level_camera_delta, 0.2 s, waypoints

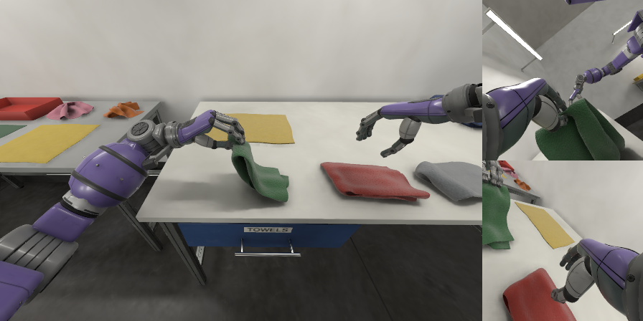R 338 231 340, -6 99 13, -41 -14 90, 50, tips 15 14 124, 21 79 125, 4 80 125, -13 80 122. L -10 221 328, 87 49 -1, -49 87 0, 3, tips 13 -41 122, 22 -59 126, 3 -60 126, -13 -54 122. Base. Head 0 40. Camera 1169, 0 65 76, 100 0 0

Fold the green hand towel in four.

R500500500500500500501t500500500i500500500m500500500r500500500 L486508500500500503497t504485493i498513495m501508497r500500499 B500499500 E502500
